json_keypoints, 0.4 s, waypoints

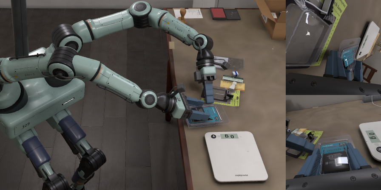R 520 307 44, 55 76 -34, 81 -59 1, 62. L 490 394 22, 57 -43 -70, 55 -43 71, 0. Camera 1145 -688 1034, -53 57 -63, 72 69 2
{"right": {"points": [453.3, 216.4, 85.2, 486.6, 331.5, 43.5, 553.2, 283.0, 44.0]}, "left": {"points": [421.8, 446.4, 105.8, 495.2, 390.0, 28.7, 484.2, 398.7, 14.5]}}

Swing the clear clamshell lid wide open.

{"right": {"points": [437.9, 227.8, 84.3, 474.1, 340.7, 42.8, 534.3, 296.8, 42.8]}, "left": {"points": [440.5, 441.5, 106.2, 510.3, 380.0, 29.6, 499.0, 390.3, 14.1]}}
